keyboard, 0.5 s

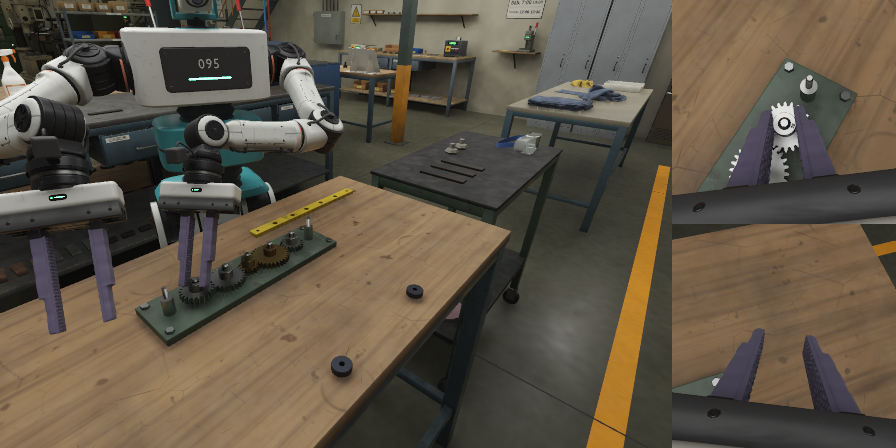R -313 331 353, 24 80 -54, -92 0 -40, 44. L -235 389 511, -2 82 -58, -100 0 4, 23. Base. Camera 443, 1 48 88, 100 -2 0

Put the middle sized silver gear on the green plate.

L> a1 f7 x23
